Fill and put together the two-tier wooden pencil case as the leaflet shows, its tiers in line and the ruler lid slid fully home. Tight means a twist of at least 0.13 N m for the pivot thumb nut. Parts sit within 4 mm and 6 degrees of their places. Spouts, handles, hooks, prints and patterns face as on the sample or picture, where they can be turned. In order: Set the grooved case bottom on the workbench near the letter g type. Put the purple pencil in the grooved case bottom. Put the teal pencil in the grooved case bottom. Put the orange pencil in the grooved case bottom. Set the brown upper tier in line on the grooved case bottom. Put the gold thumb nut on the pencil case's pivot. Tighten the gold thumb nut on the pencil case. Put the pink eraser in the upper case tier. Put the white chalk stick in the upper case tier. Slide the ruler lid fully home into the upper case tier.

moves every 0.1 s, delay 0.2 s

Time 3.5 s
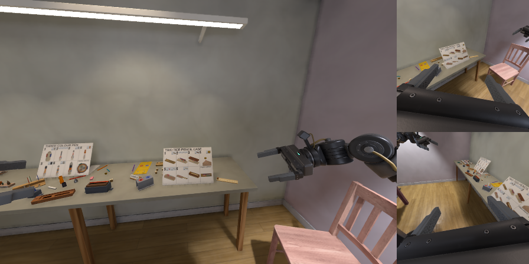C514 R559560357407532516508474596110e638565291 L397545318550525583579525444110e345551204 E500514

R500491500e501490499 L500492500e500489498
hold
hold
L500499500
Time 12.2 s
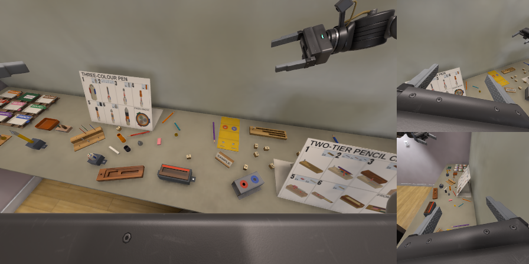C554 R564553363409538517508477597090e640551294 L398530326551525582578525443110e345535212 E500554

R522557503494502488500e502499496
R522558503494502488500e502497498
R523557504494503487500e500495499
R523556503494503487500e498499502
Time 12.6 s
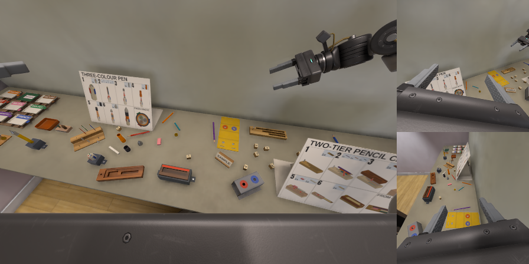C554 R572574364416552515507483598076e641551293 L398530326551525582578525443110e345535212 E500554

R523557503494503488500
R523558503494503488500
R523557503495503487500
R523557504495503487500
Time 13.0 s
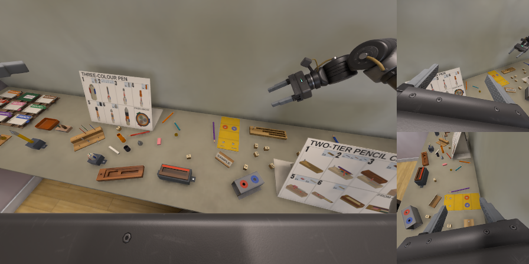C554 R581597366427567513509490599076e640551294 L398530326551525582578525443110e345535212 E500554

R523557504495503487500
R522557503495503488500
R522557503495504488500
R520555503496504488500
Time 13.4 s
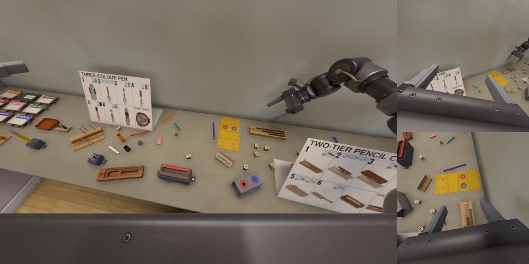C554 R592624367442581510512497599076e635557299 L398530326551525582578525443110e345535212 E500554

R518550503497503490500
R512540502498502493500
R507528501499501496500
R502514500
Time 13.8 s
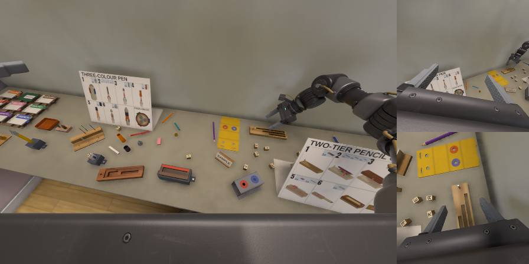C554 R599643368453588508516500599076e630562303 L398530326551525582578525443110e345535212 E500554

R501505499
hold
hold
hold
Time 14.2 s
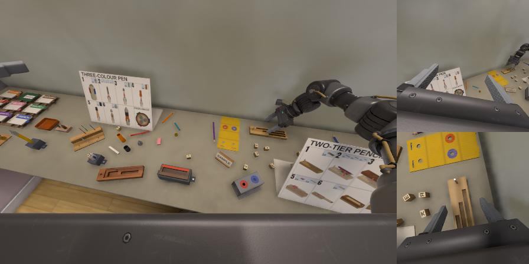C554 R600648368455589508516500599076e628565304 L398530326551525582578525443110e345535212 E500554

R500504498500501500500
R501509496
R501517494499502500500
R501521495
R500521497500501500500
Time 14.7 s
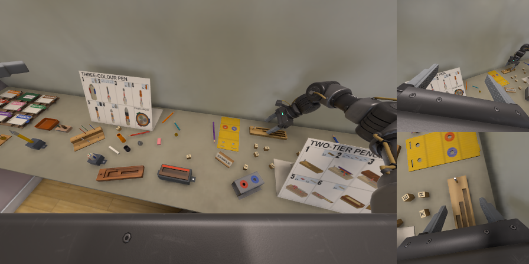C554 R600651367455589508517500598076e629567303 L398530326551525582578525443110e345535212 E500554

R500517499
R500511500
R500506500500500500492
R500503499
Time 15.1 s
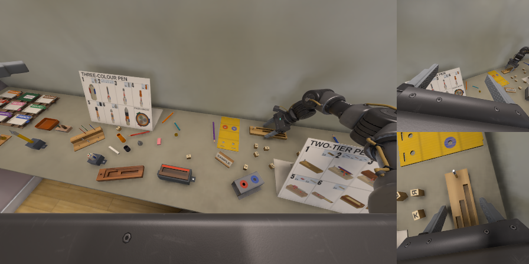C554 R600658366455589508519500598076e628571303 L398530326551525582578525443110e345535212 E500554

R500502499
R500501500
R500500501500500500492
R500500500
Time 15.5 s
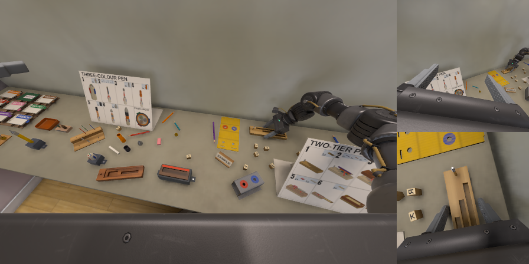C554 R600660366455589508519500598068e627572303 L398530326551525582578525443110e345535212 E500554

R500500500500500500492
hold
R500500500500500500492
hold
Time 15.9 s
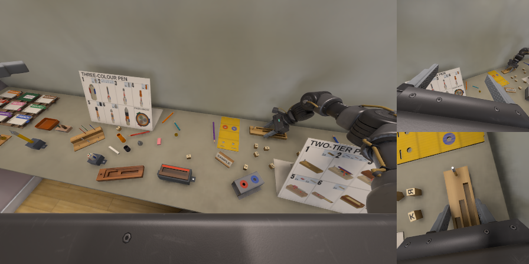C554 R600660366455589508519500598056e627572304 L398530326551525582578525443110e345535212 E500554

hold
R500491500
R500481500
R498469499
R493463498
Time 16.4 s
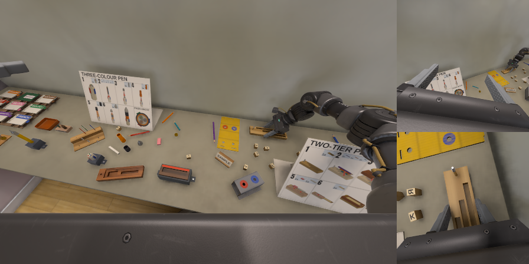C554 R600658366455589508519500598055e628570303 L398530326551525582578525443110e345535211 E500554

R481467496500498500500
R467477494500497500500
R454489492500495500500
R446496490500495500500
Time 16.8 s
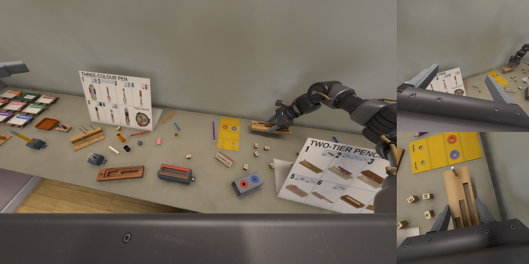C554 R597646366455589508518500598055e632565301 L398530326551525582578525443110e344535212 E500554

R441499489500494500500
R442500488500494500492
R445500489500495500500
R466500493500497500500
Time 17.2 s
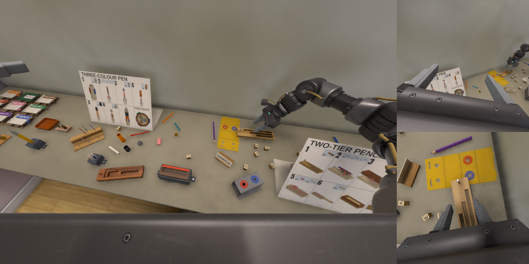C554 R573643361456589505510500599048e628566304 L398530326551525582578525443110e345535212 E500554

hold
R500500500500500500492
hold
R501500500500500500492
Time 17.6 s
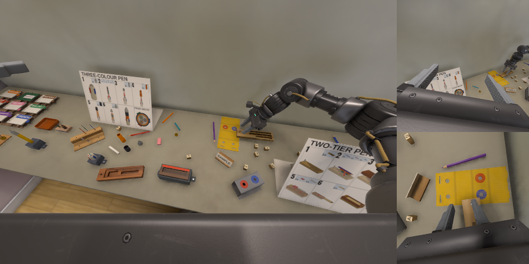C554 R561643359456590503506500600033e625568307 L398530326551525582578525443110e345535212 E500554

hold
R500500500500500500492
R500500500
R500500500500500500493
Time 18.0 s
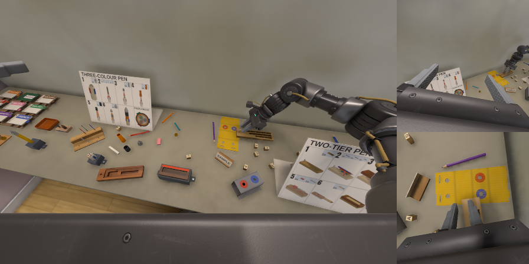C554 R561643359456590503506500600024e625568307 L398530326551525582578525443110e345535212 E500554

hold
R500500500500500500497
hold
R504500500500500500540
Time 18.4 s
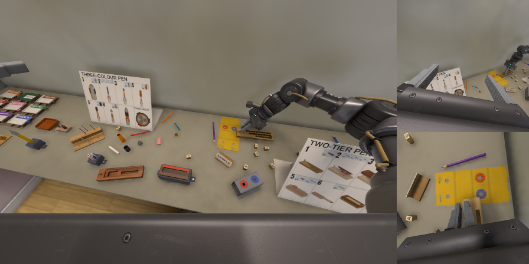C554 R561643359456590503507500600001e624568307 L398530326551525582578525443110e345535212 E500554

R512500502500501500540
R523501504500502500540
R535502505500503500540
R539507506500504500540
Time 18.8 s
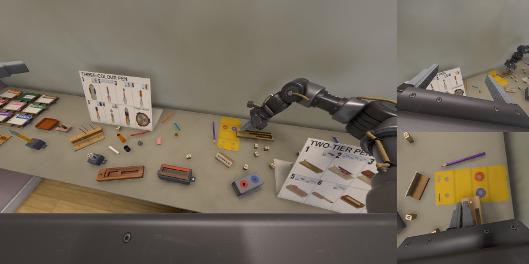C554 R564643359456590504507500600017e626567306 L398530326551525582578525443110e345535212 E500554

R532514505500503500538
R520518503
R509517501
R502512501
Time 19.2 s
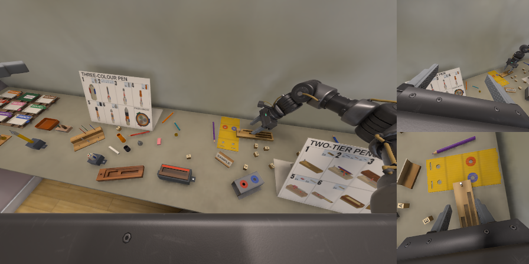C554 R577646361456590505511500599061e629567303 L398530326551525582578525443110e344535212 E500554

R500506500
R500502500500501500500
hold
hold
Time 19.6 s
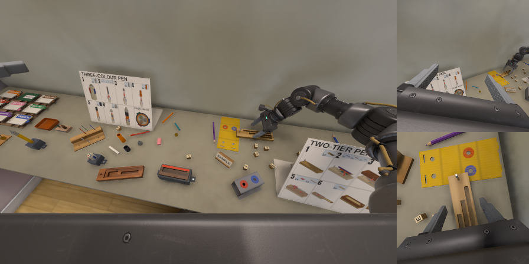C554 R579651362456590505511500599077e629569303 L398530326551525582578525443110e345535212 E500554

R500505499
R499511499
R499515499
R500515500500501500500
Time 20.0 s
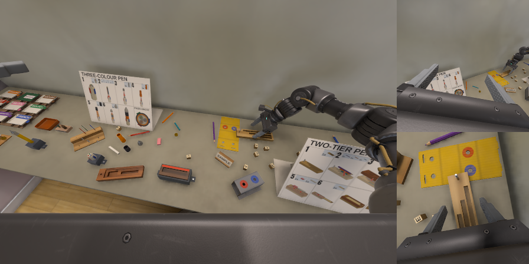C554 R579653362456590505512500599077e628571303 L398530326551525582578525443110e345535212 E500554

R500513500
R500509500500500500492
R499505501
hold
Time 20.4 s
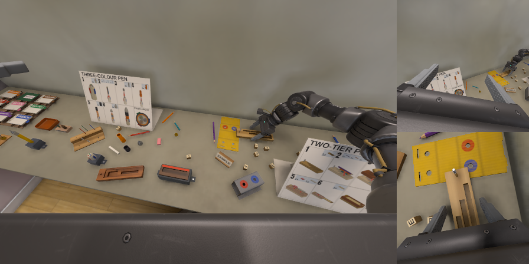C554 R579658361456590506513500599077e627573303 L398530326551525582578525443110e345535212 E500554

R500501500
R501500500500501499492
hold
R500500500500500500492
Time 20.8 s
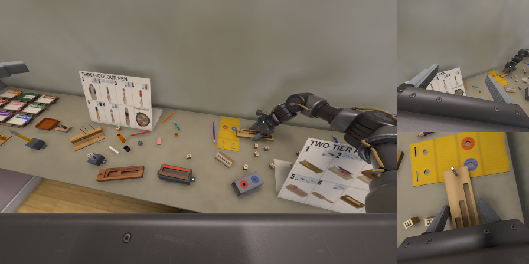C554 R579660362456590506513500599069e626574303 L398530326551525582578525443110e345535212 E500554

hold
R500500500500500500492
hold
hold
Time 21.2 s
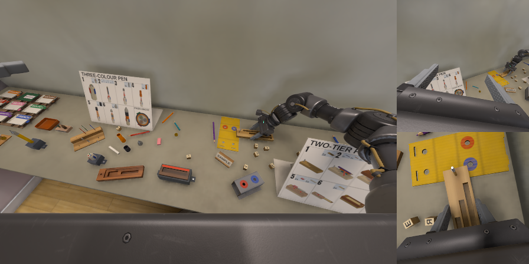C554 R579660362457590506513500599056e627574303 L398530326551525582578525443110e345535212 E500554

R500490500
R499479500
R496468499500499500500
R491465497
R479469496500498500500
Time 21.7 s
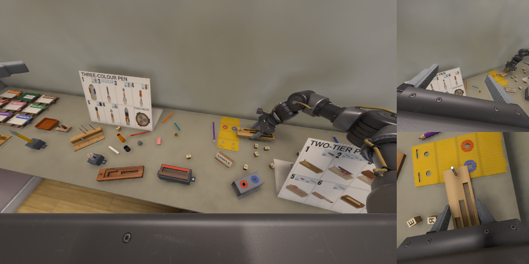C554 R579656362457590506513500599055e628572303 L398530326551525582578525443110e345535211 E500554

R465480493500496500500
R452491491500495500500
R445497490500495500500
R442499489499494500500
